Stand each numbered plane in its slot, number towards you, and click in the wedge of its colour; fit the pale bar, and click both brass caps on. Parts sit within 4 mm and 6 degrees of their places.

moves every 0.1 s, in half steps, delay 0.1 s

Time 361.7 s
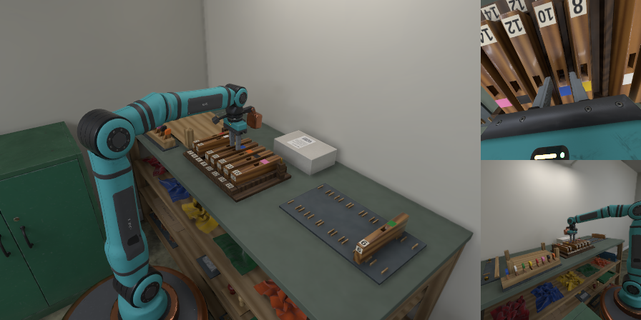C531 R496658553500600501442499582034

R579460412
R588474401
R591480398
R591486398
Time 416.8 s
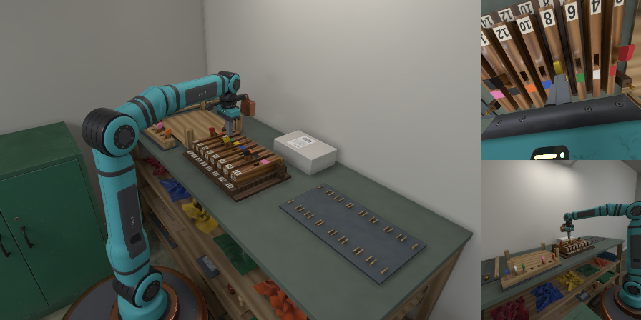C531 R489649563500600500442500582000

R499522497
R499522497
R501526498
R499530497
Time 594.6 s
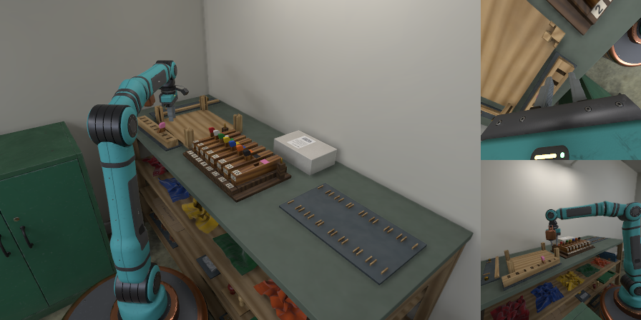C531 R418647601501600500499500400030

R401520564500416500500
R410522557499426502500
R433524541499444502500
R457522525499464502500
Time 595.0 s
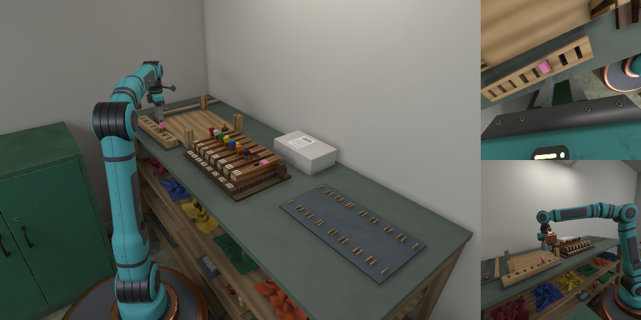C531 R401650613501600500549499413030

R479514508
R492504503502494501500
hold
hold
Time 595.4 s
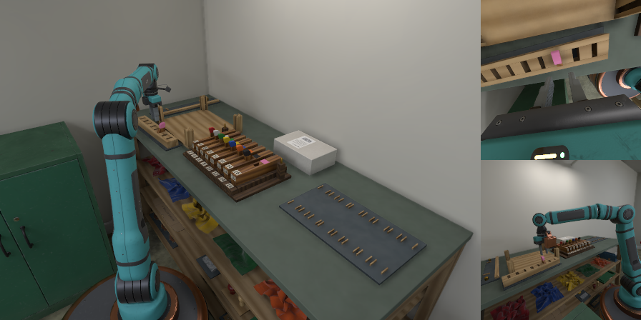C531 R395654617500600499562499422030

hold
hold
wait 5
R499518497
R497538497
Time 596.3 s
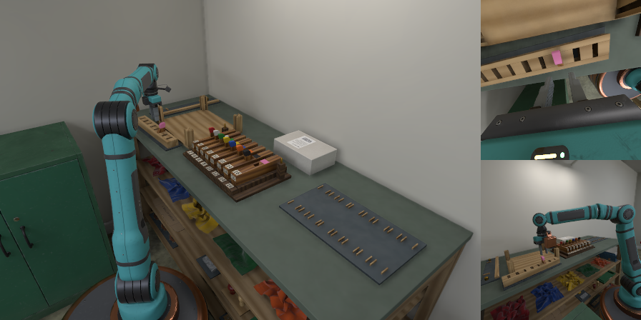C531 R395654617500600500562500422030

R497558497
R497562497
R499560497
R499552497500500500500
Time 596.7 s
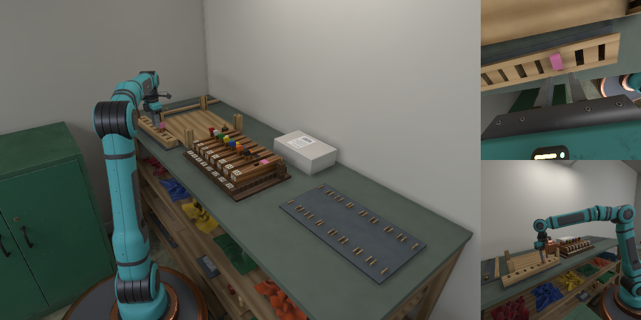C531 R395664617500600500562500422030

R499540497
R499530497
R501534498
R500538500
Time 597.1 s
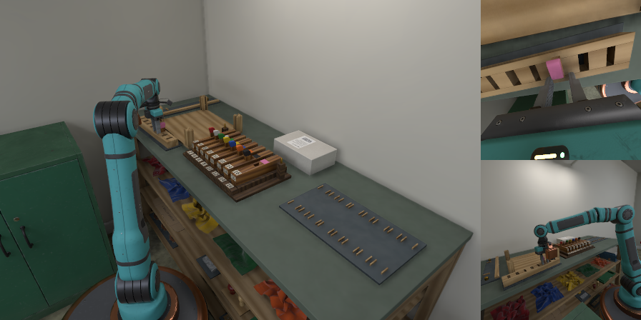C531 R394672617500600500562500422030

R500530500503500497500
R500532500504500495470
R500530500505500493500
R500530500505500493500
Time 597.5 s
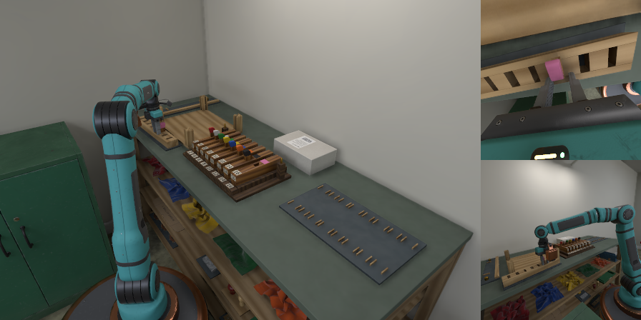C531 R395672617502600502562500422028

R499532502505500493500
R500530500505500493500
R500530500506500492500
R502530501506500492500
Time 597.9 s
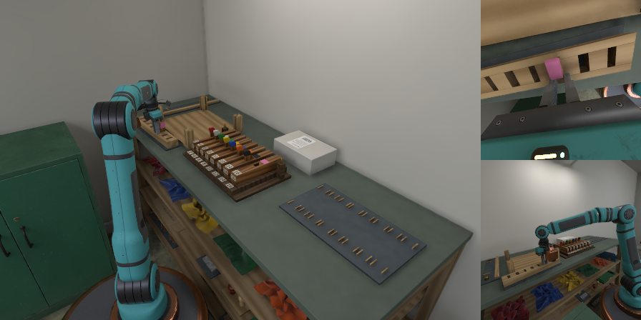C531 R395672617505600504562500422015

R502530501506500492500
R502530501506500492500
R502530501507500490500
R501530503507500490500
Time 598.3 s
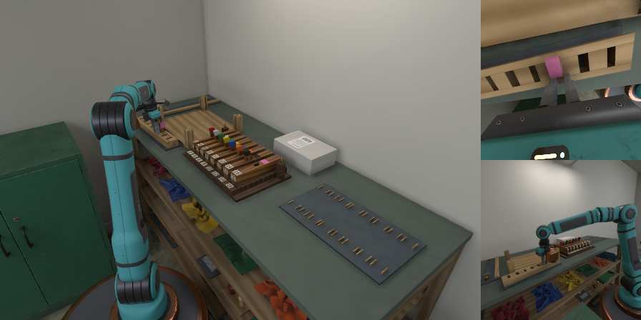C531 R395672617509599507562500422015

R501530503506500492500
R501530503506500492500
R501530503506500492500
R501530503508500492500
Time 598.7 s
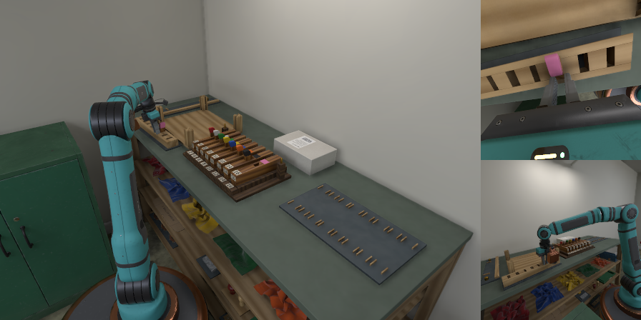C531 R395672617513599510562500422015

R501530503506500492500
R503530503506500492500
R503530503506500492500
R503530503506500492500
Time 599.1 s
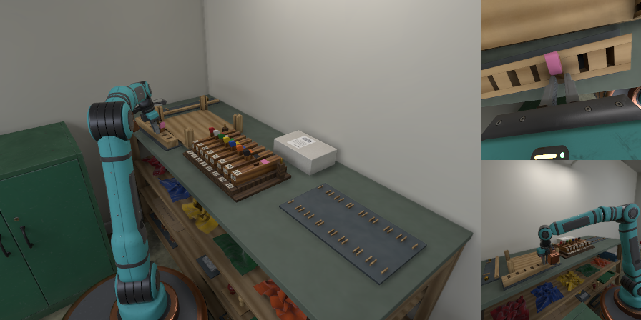C531 R395672617516598513562500422015

R503530503506500492500
R503530503506500492500
R503530503506500492500
R503530503506500492500
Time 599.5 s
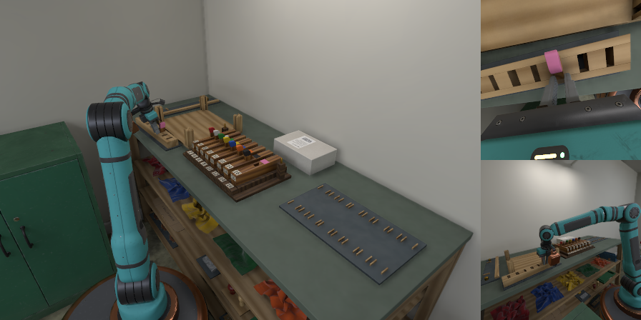C531 R395672617520597516562500422015

R503530503506500492500
R503528503506500492500
R503528503506500492500
R503528503506500492500
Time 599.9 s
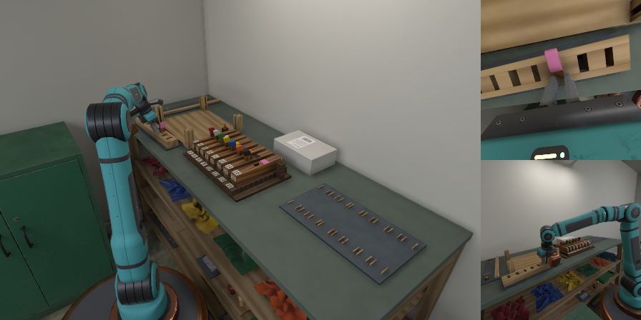C531 R394671617524595519562500422015

R503528503506500492500
R505528504506500492500
R505528504505500493500
R505528504505500493500
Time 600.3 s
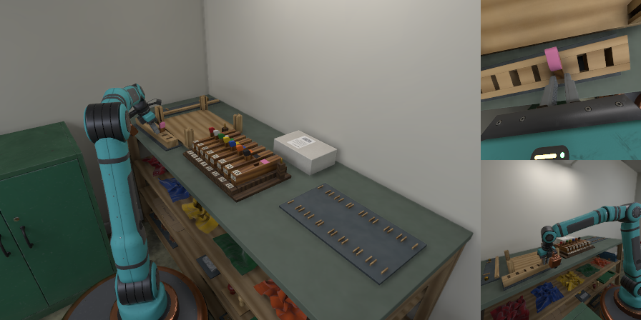C531 R394671617528593522562500422015

R505528504505500493500
R505528504506500492500
hold
hold
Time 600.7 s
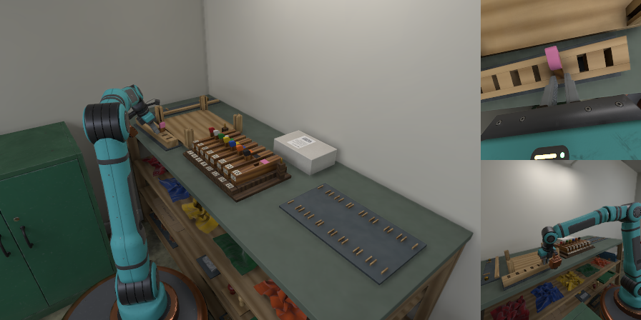C531 R394671617532592525562500422015

hold
R504514502491500511510
R502502501482500523507
R502500501473500532500
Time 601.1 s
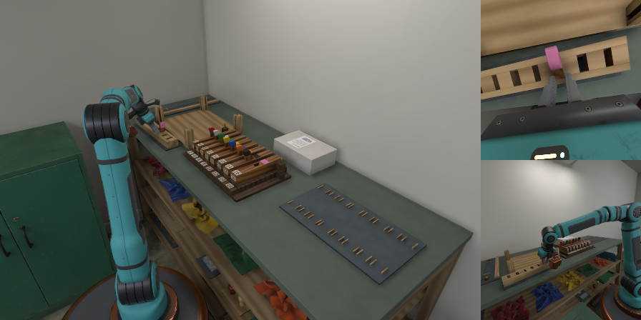C531 R394671617529593523562500422024

R501500498472500536500
R502498496472500536500
R499498497474500535500
R499496497484500523500
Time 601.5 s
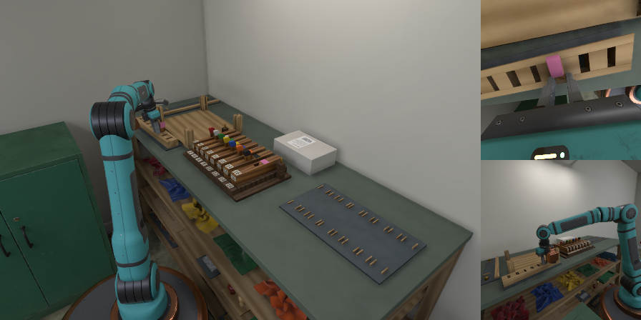C531 R395672617508599506562500422022

R499496497491500511500
hold
hold
hold
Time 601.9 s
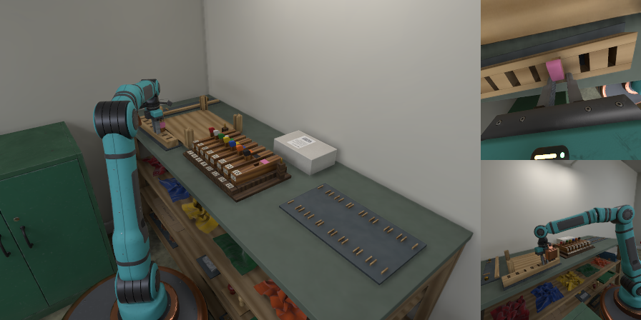C531 R395672617501600500562500422022

hold
hold
R501498498
hold
R502496496
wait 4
R499516497
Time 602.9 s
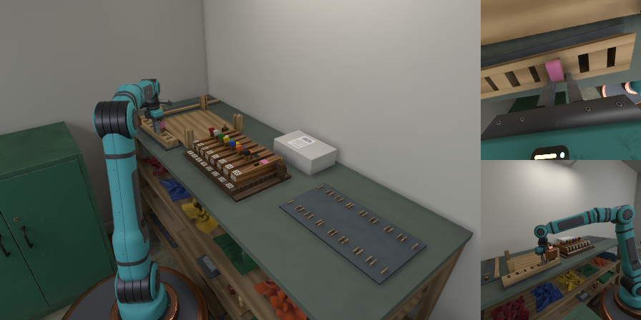C531 R395672617501600500562500422022

R499532497
R499532497503500499500
R499530497503500497478
R499530497504500495500
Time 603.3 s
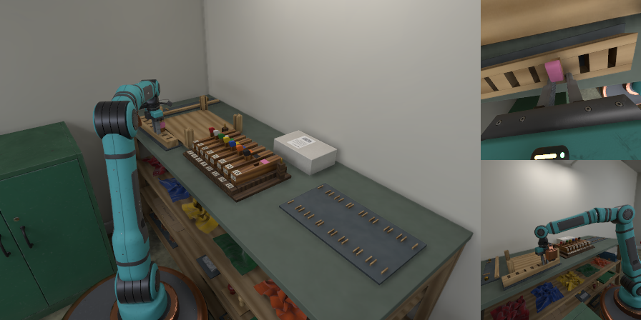C531 R395672617501600501562500422022

R500530500505500493500
R499530502505500493500
R500530500505500493500
R500530500506500492500
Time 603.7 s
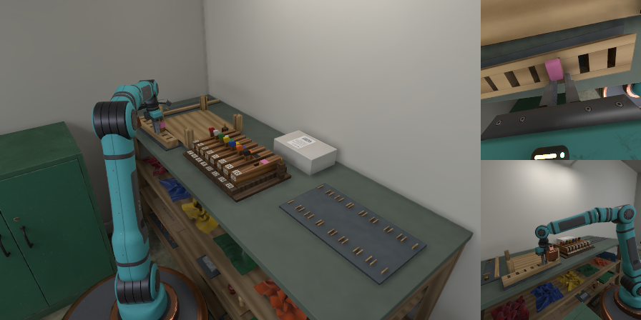C531 R395672617504600503562500422016

R500530500508500492500
R500530500508500492500
R500530500506500492500
R500530500506500492500
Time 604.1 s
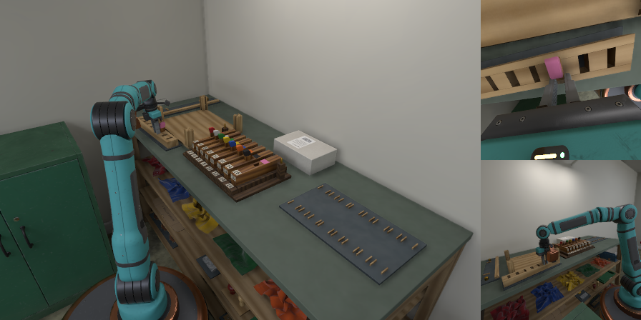C531 R395672617508599507563500422016

R500530500506500492500
R500530500506500492500
R500530500506502492500
R500530500506502492500
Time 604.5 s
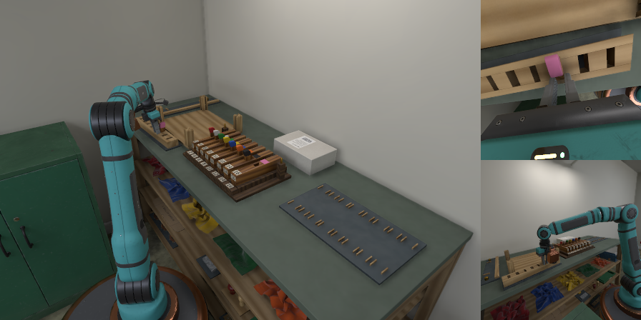C531 R395672617512599510563500422015

R502530501505500493500
R502530501505500493500
R502530501505500493500
R502530501506500492500
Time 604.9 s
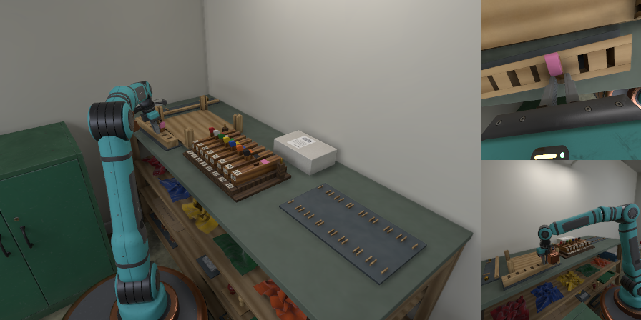C531 R395672617515598512562500422015

R502528501506500492500
R502528501506500492500
R502530501506500492500
R502528501506500492500
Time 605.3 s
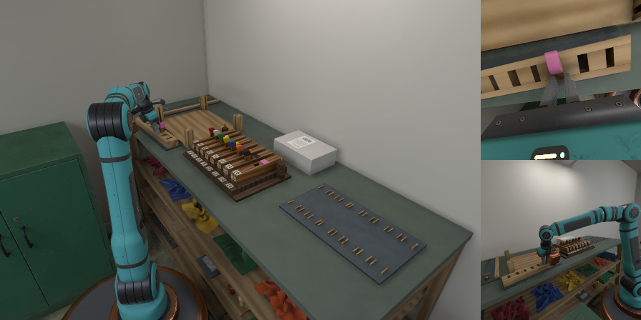C531 R395672617519597516562500422015

R502528501506500492500
R502528501505500493500
R504528502505500493500
R504528502505500493500
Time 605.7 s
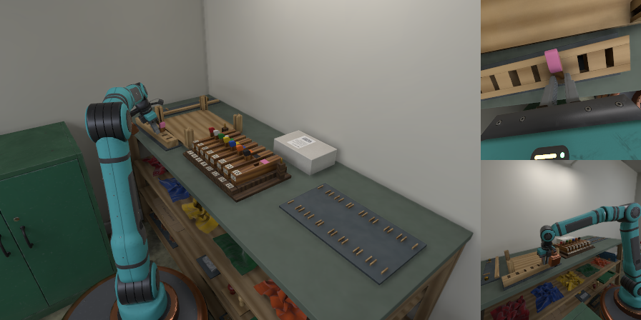C531 R395672617523595519562500422015

R504528502505500493500
R504528502506500492500
R504528502506500492500
R504528502506500492500
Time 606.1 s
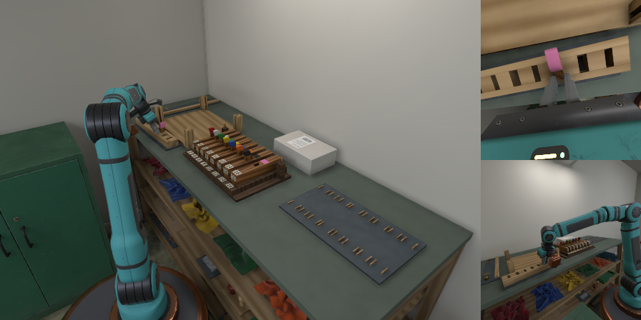C531 R395671617527594522562500422015

R504528502505500493500
R504528502505500493500
R504528502505500493500
hold
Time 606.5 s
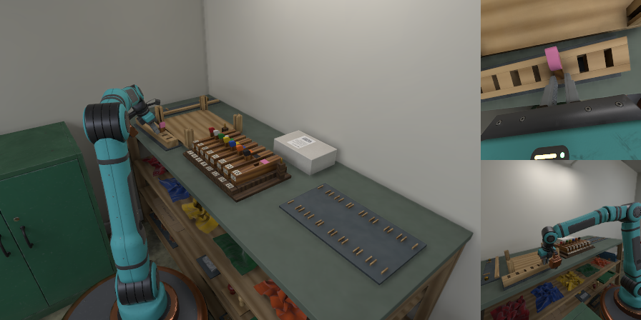C531 R395671617531592525562500422015

hold
hold
R502514501489500511510
R500500500479500524507
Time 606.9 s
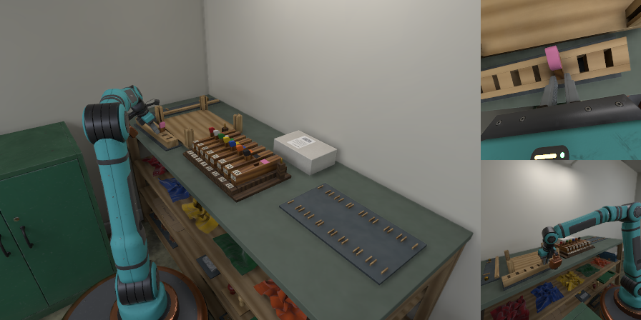C531 R395671617532591526562500422015

R500498500472500534500
R501498498472502536500
R502498496474502537500
R500498496474500535500
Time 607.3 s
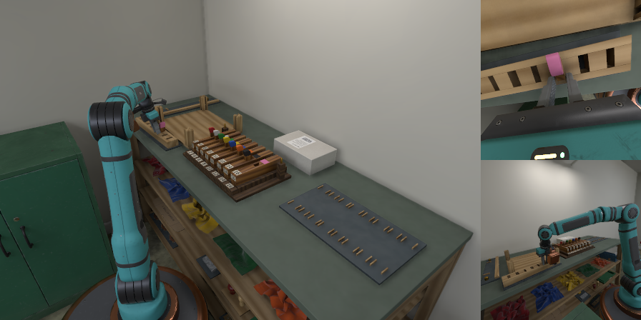C531 R395672617514598511562500422022

R499498497483500525500
hold
R497496497497500503500
hold
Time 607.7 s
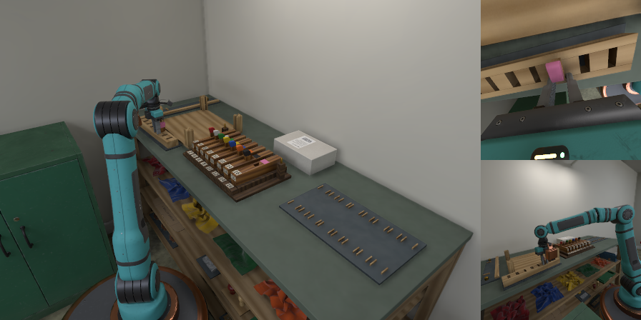C531 R395672617500600501562500422022

hold
hold
R499516497
R499532497
R499532497503500499500
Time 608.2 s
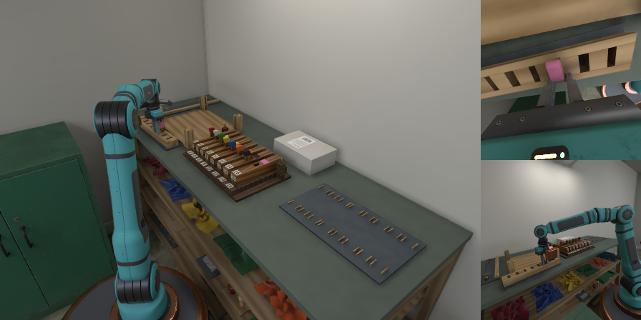C531 R395672617500600500562500422022

R499530497504500495478
R499530497505500493500
R499530497505500493500
R498530499505500493500
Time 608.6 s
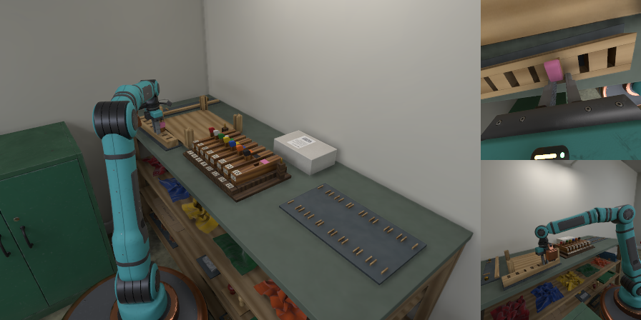C531 R395672617502600502562500422019

R498530499505500493500
R498530499506500492500
R500530500506500492500
R500530500506500492500
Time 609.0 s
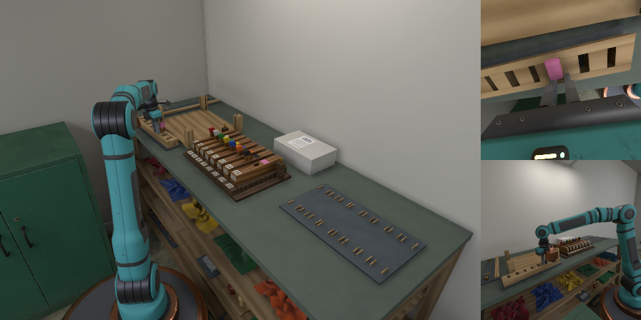C531 R395672617506600504562500422016

R500530500506500492500
R500530500506500492500
R500530500508500492500
R500530500508500492500
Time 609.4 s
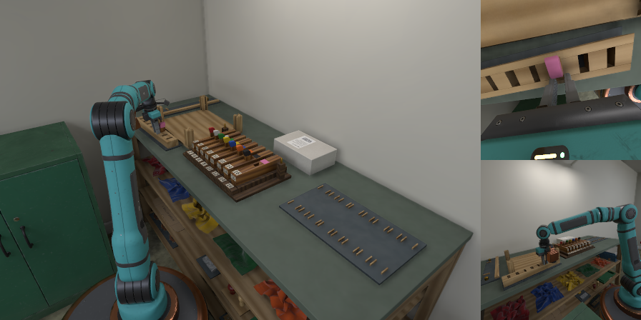C531 R395672617509599507562500422016

R500530500506500492500
R500530500506500492500
R500530500506500492500
R500530500508500492500
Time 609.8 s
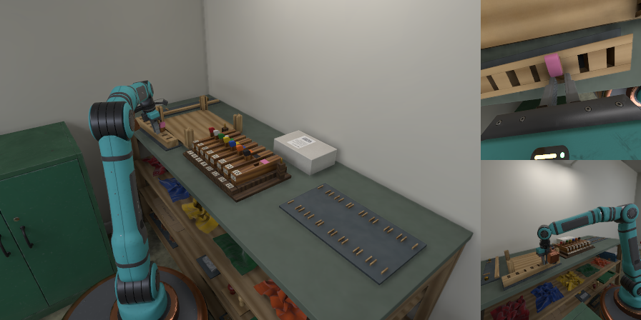C531 R395672617513599510562500422016

R500530500506500492500
R500530500506500492500
R502530501505500493500
R502530501505500493500
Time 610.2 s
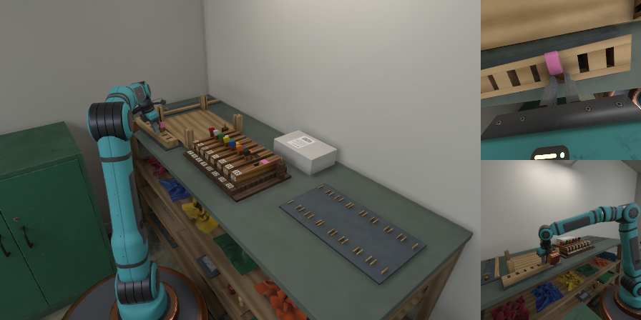C531 R395672617517597514563500422015

R502530501505500493500
R502530501506500492500
R502528501506500492500
R502528501506500492500
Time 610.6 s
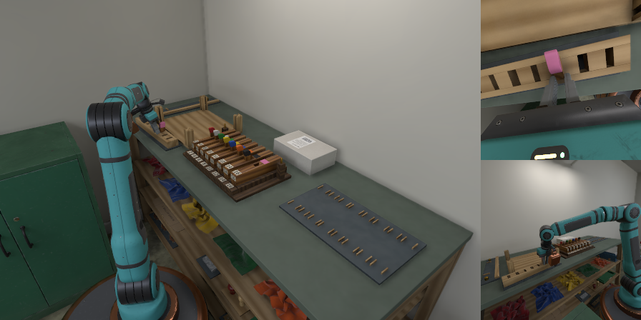C531 R395672617521596517563500422015

R502528501505500493500
R502528501505500493500
R502528501505500493500
R502528501505502493500
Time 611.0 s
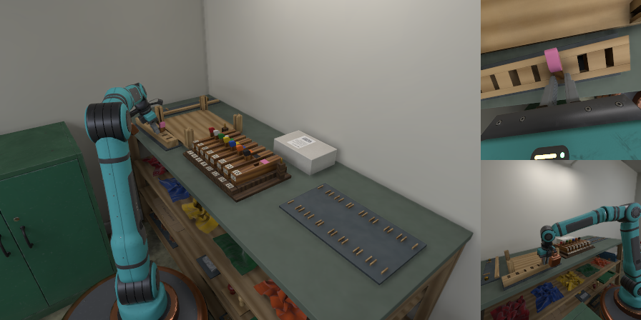C531 R395671617525595520563500422015

R502528501505500493500
R502528501505500493500
R504528502505500493500
R504528502505500493500
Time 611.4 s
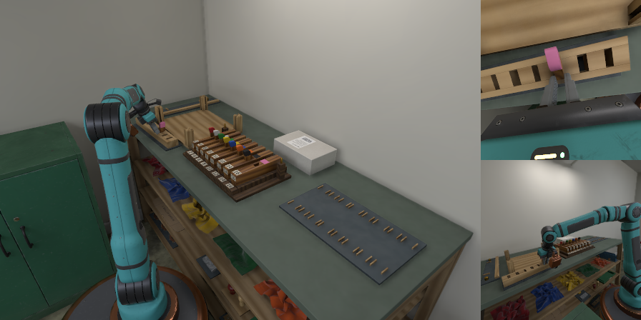C531 R395671617528593523562500422015

R504528502505500493500
hold
hold
hold
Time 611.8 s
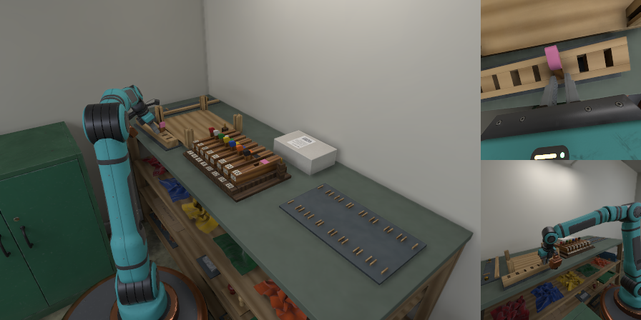C531 R395671617532591526562500422015

R502514501491502511510
R500500500481502524507
R498498499472500534500
R502498496472500536500
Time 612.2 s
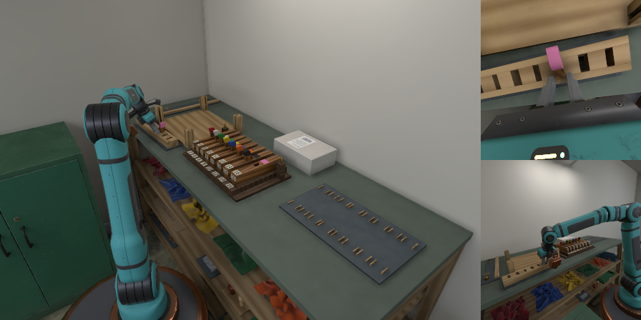C531 R394671617527594521562500421023

R500498496472500536500
R500498496474500535500
R499498497483500525500
hold
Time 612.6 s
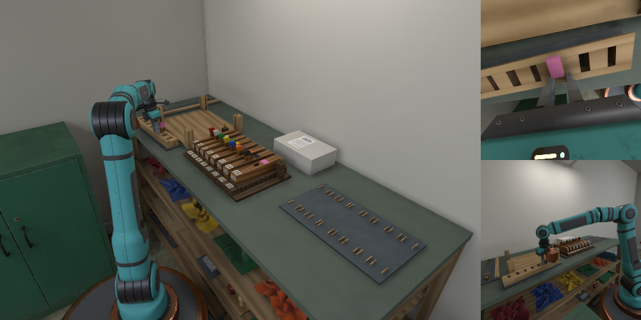C531 R394672617506600504562500422022

hold
hold
hold
hold
R501514498
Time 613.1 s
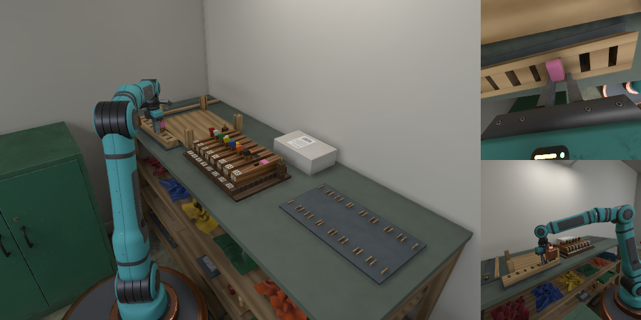C531 R394672617500600501562501422022

R502530496
R502530496502500496500
R501530498502500494479
R501530498503500493500
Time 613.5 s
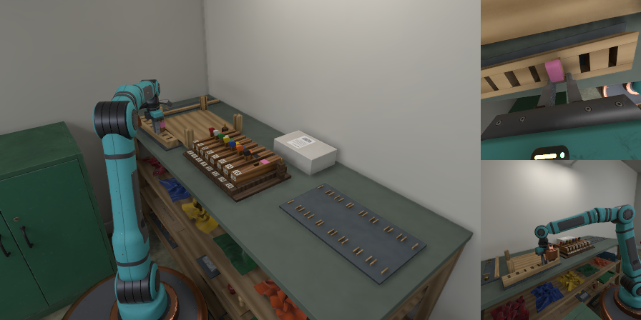C531 R395672617501600501562500422021

R501530498505500493500
R500530500505500493500
R500530500506500492500
R500530500506500492500
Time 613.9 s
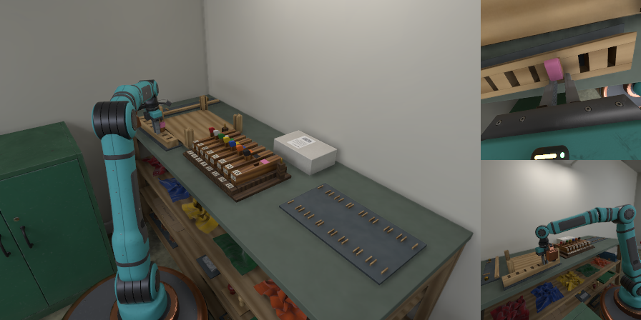C531 R395672617504600503562500422016

R500528500506500492500
R500528500506500492500
R500528500507500490500
R500528500507500490500
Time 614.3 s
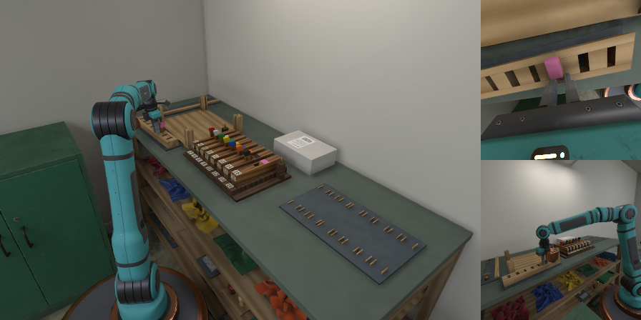C531 R395672617508600506562500422016

R500528500506500492500
R502528501506500492500
R502528501506500492500
R502528501506500492500
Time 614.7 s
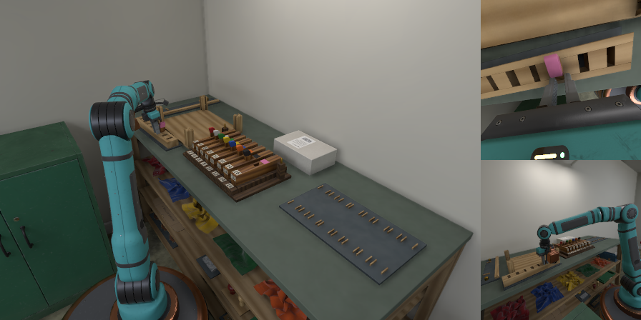C531 R395672617511599509562500422016

R501528503506500492500
R501528503507500490500
R501528503507500490500
R501528503507500490500
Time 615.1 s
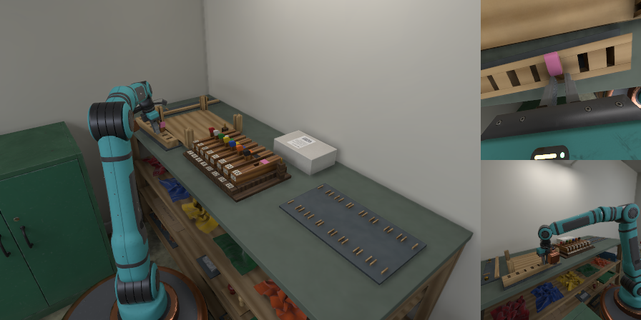C531 R395672617516598512562500422016

R501528503506500492500
R501528503506500492500
R501528503506500492500
R501528503506500492500
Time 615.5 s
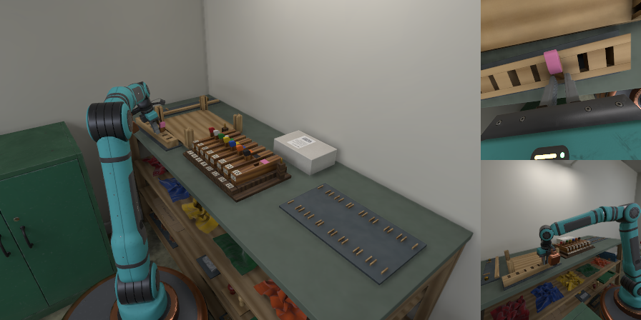C531 R395672617520597516562500422016

R503528503506500492500
R503528503506500492500
R503528503506500492500
R503528503506500492500
